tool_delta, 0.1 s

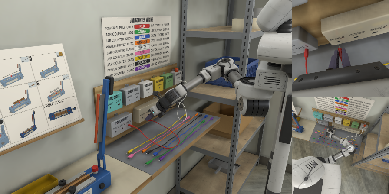R 11 559 1295, -54 72 43, 62 0 78, 11. Base. Camera 654, 0 32 95, 100 1 0

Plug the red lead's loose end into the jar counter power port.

R509501509501501500490 B500500500
